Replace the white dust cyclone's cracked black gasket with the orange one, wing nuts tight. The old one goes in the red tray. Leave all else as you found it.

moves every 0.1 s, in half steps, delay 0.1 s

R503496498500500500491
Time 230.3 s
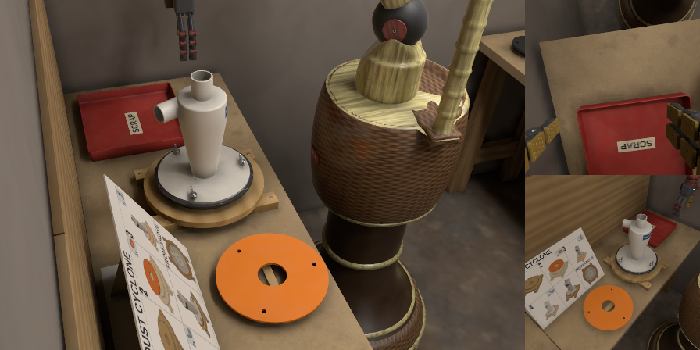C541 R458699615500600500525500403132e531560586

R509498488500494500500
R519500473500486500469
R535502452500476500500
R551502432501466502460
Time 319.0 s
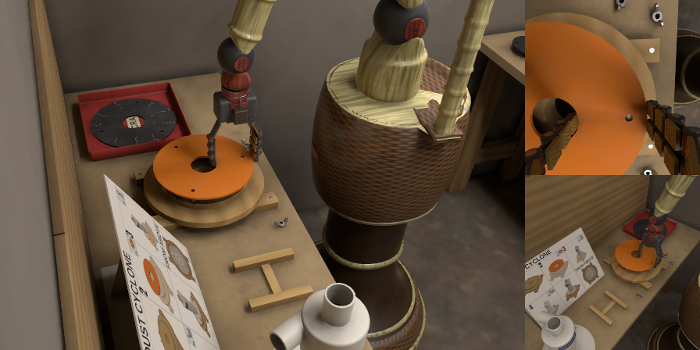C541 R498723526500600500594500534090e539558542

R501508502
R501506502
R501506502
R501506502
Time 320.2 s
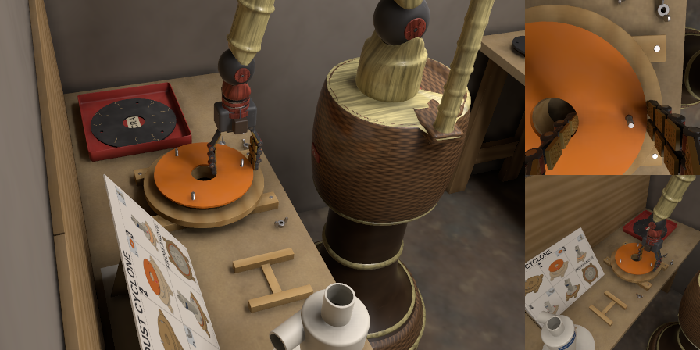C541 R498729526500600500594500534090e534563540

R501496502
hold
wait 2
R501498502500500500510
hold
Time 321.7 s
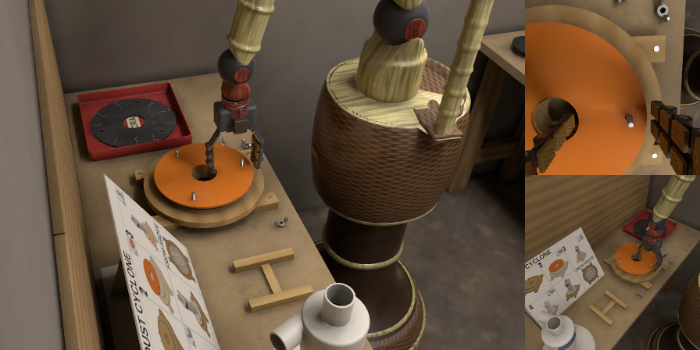C541 R497728525500600500594500534101e536562540

R513410467500504500496
R524422440499508498500
R529438417499510498493
R532450406499510498500
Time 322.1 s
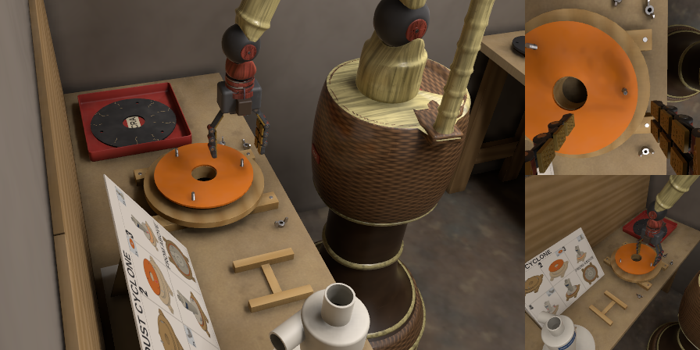C541 R500711518499600500595501531101e550552542

R535454404499510498500
R536454406499510498496
R535452404497510499495
R535452404496510498500
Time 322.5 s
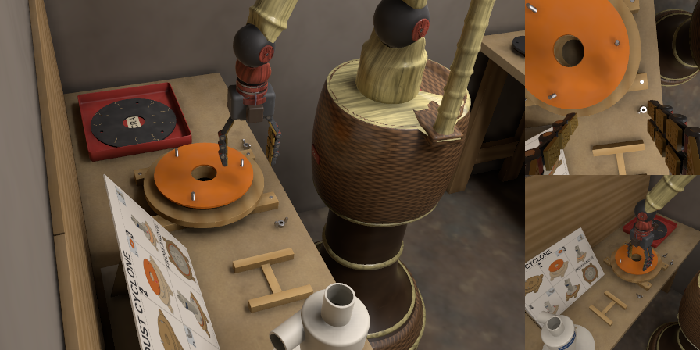C541 R507701497499600501597501523091e559549536

R535452404496510498497
R536454406499510498500
R535454404499510498497
R535454404497512499500
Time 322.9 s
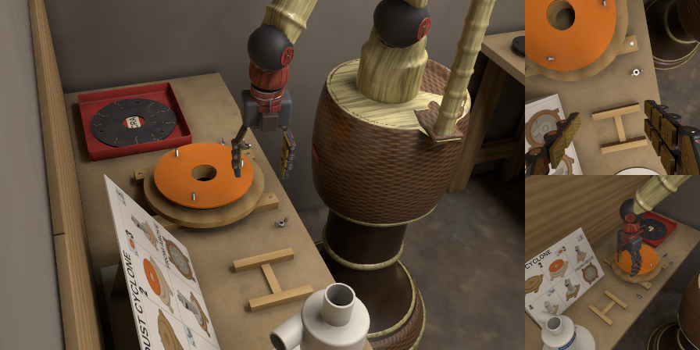C541 R514691476499600501599501515085e565547531

R535452404496512498500
R536452406498510497500
R535454404499510498495
R535456404497510499500
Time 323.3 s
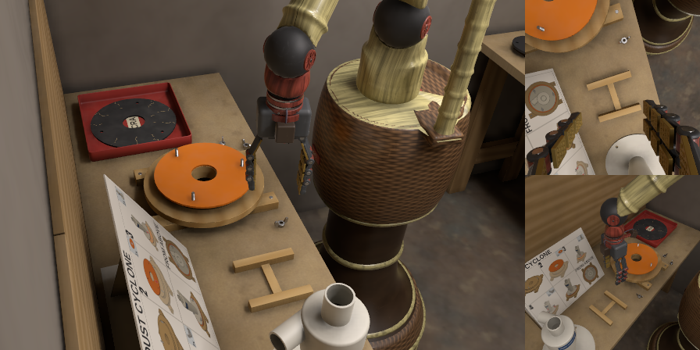C541 R522681455499600501600501507083e568547524

R534458402497510499497
R537464403499512498500
R538472400499512498500
R537482399497510499500
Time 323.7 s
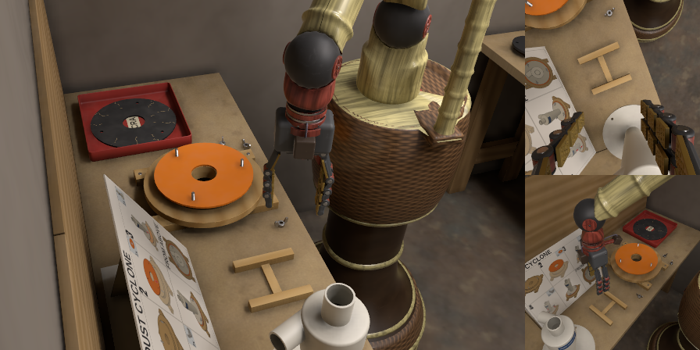C541 R529673433500600501600500498077e569550515

R537488399497510499500
R539494399498510501500
R538498400498510501500
R535500404497510499500
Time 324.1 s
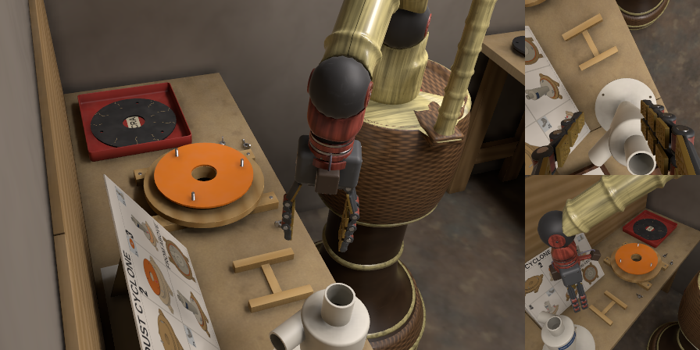C541 R537670410499600501600501490077e570557500

R531498413497510499500
R526498437497508499500
R517498461
R507496484
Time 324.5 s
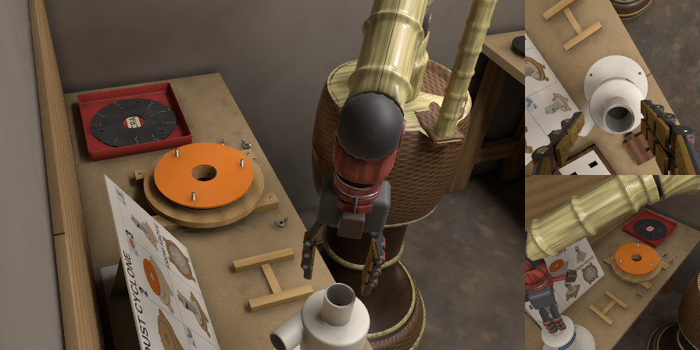C541 R543671391500600501599501483077e571567487

hold
R502496503
hold
R501500502500502500495
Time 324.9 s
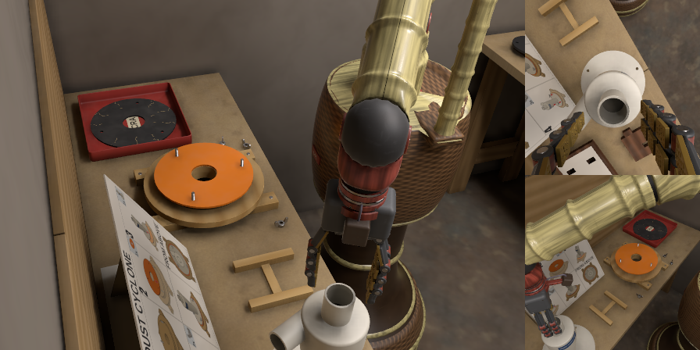C541 R544671389500600500599500483077e571568486

R502516503
R502532503
R502544503
R502546503
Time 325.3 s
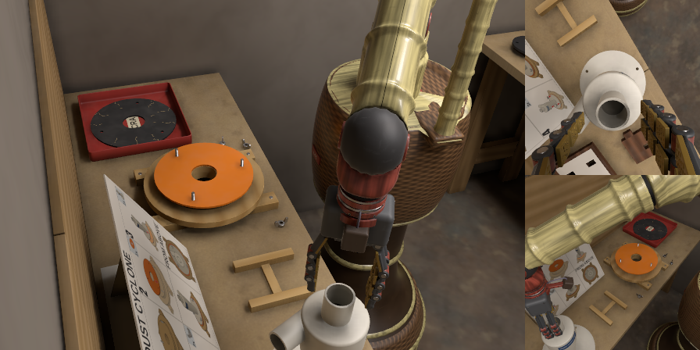C541 R544675389500600501598500482076e571570485

R502542503
R503532505
R502516503
hold
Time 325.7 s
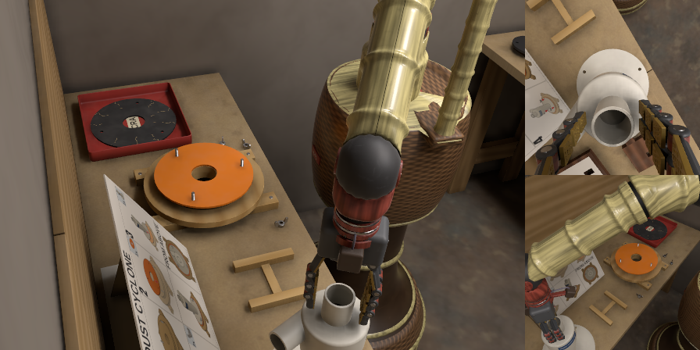C541 R544685389500600501598500482072e570573482

hold
R500494504498500501460
R500496504498500501460
R502496503500500500460
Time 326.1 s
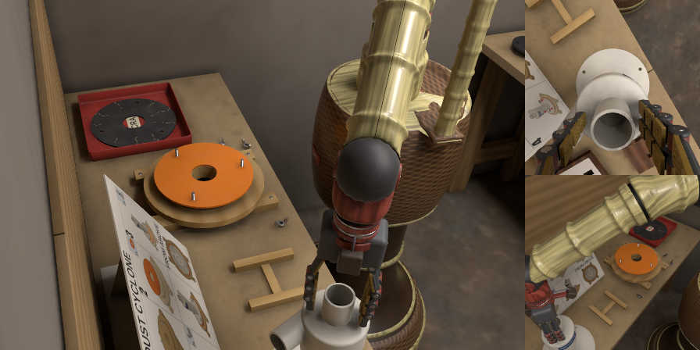C541 R544686389500600500598500482072e570573482

hold
hold
R501496502500500500460
R501496502500500500460
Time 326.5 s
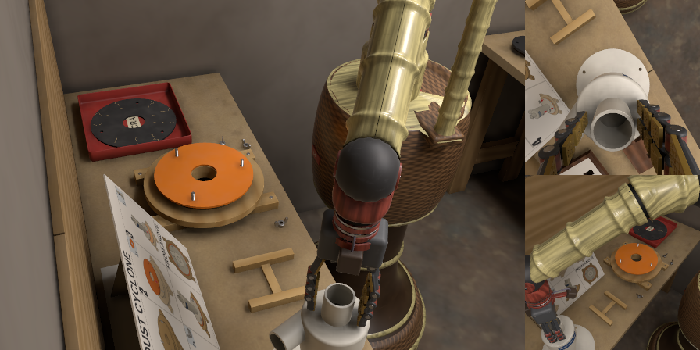C541 R544686389500600500598500482064e570573482

R502496503500500500460
R502496503498500501460
R502496503498500501490
R502496503500500500490
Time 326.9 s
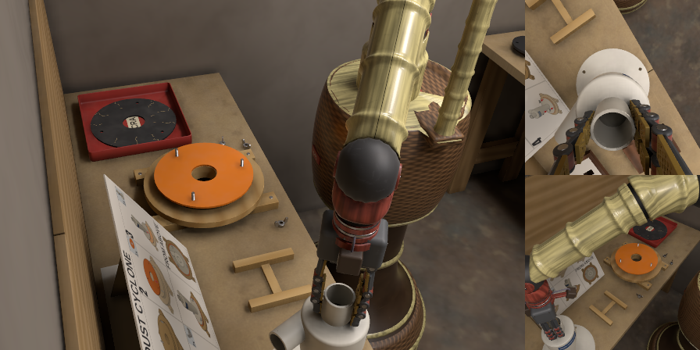C541 R544686389500600500598500482047e570573482

R502496503500500500490
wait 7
R502494503
hold
hold
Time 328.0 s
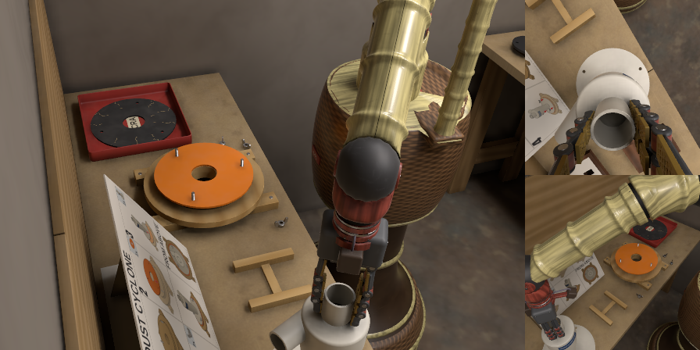C541 R544686389500600500598500482047e571573483

R500482504
R500468504
R501448502
R502432503
R502416503
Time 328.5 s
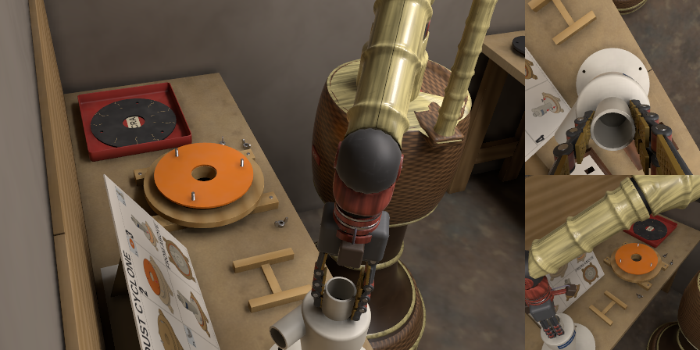C541 R544681389500600500598500482047e571571484

R499408510
R490412527
R478422547
R467448572
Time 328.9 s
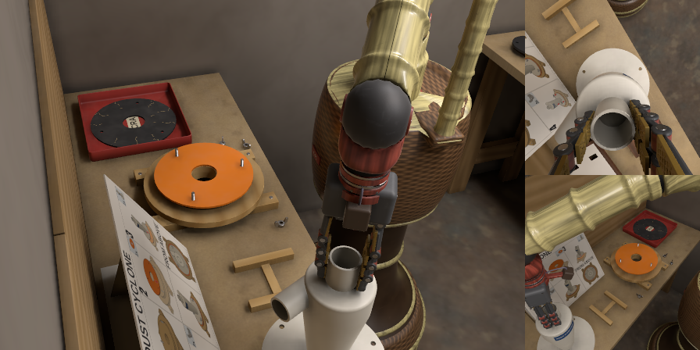C541 R543663391500600500598500482047e572564490

R459472590
R454486597
R454490597
R454496597
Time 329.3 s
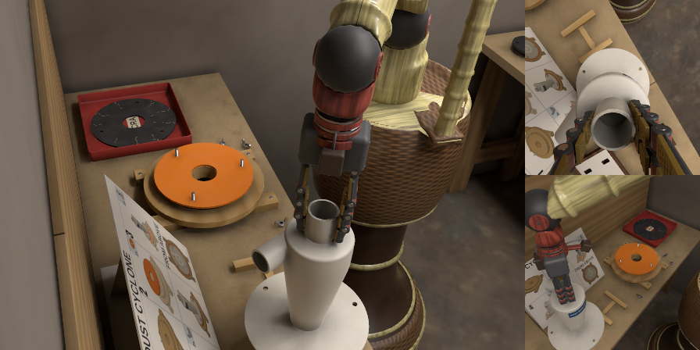C541 R534657409500600499598500482047e571554504

R454496597
R453494598
R453492598
R453494598503500501500
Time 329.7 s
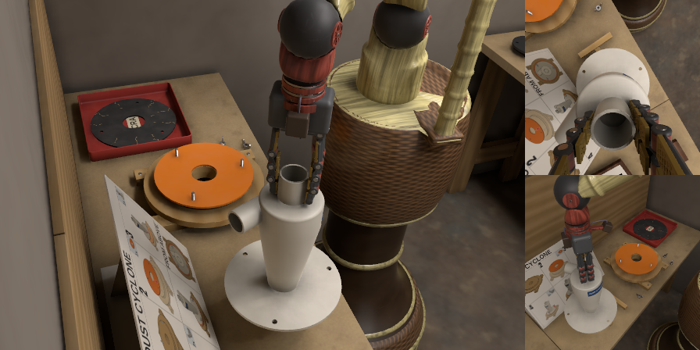C541 R524657430500600499598500482047e570548518

R453494598
R453494598
R454494597
R455494599
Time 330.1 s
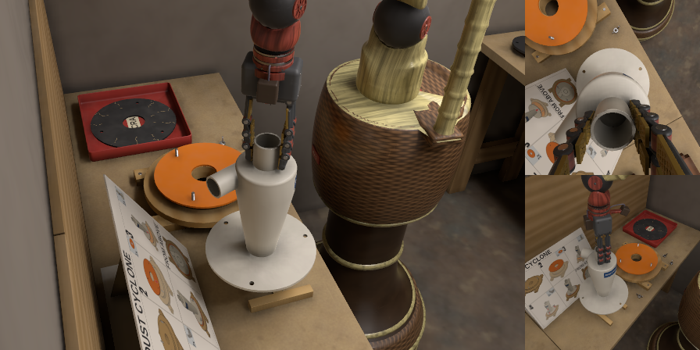C541 R513657451500600499598500482047e569544530

R453494598
R453494598
R453494598
R453494598
